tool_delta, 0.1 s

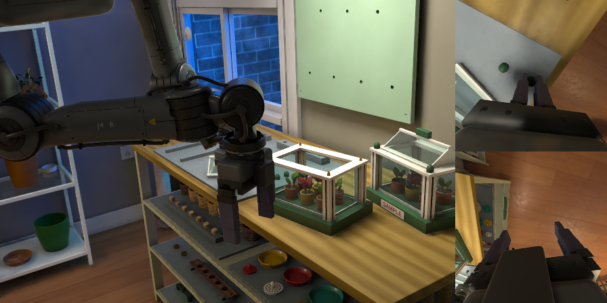R 8 390 766, 0 100 0, -59 0 -81, 94. L -29 608 1470, 0 100 0, -70 0 -72, 17. Base. Camera 643, -2 32 95, 100 7 0

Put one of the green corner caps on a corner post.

R500500500 L499500456500500500483 B500500500
